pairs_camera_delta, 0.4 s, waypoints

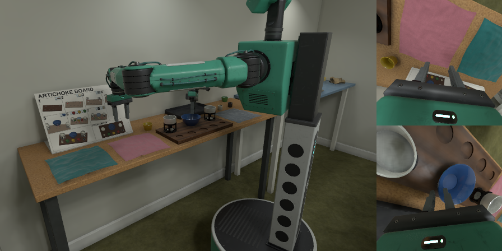R 28 -83 1492, -3 100 4, -19 3 -98, 22. L -327 -38 1191, 1 94 35, -68 26 -69, 51. Base. Camera 523, -1 -94 -35

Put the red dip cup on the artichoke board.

R: position x=+21 y=-69 z=+13 rotation rx=+0.0 ry=+0.3 rz=+0.1 | L: position x=+8 y=-5 z=+19 rotation rx=+0.0 ry=+0.5 rz=+0.1 grip=+4 | base forward=+0 left=+0 turn_left=+0.0
